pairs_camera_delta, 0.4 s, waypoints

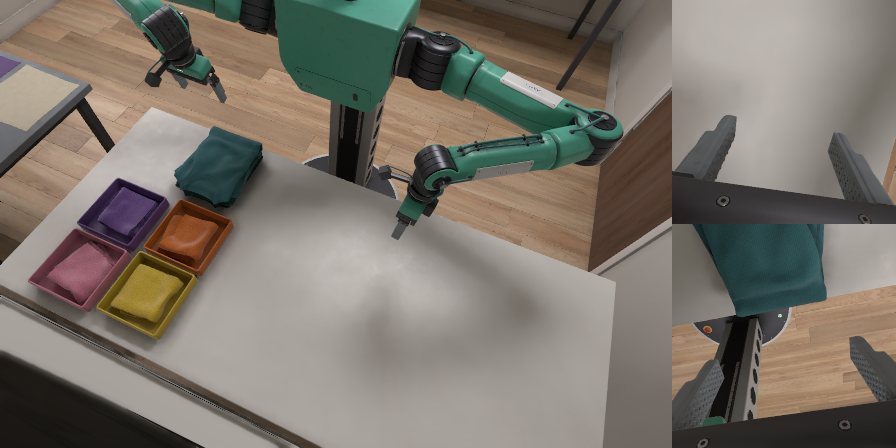R -347 -349 1044, 6 30 95, -91 -37 18, 108. L 167 -6 989, -16 52 84, 47 -70 53, 79. Base. Camera 1049, 4 -50 -86

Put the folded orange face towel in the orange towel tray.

done
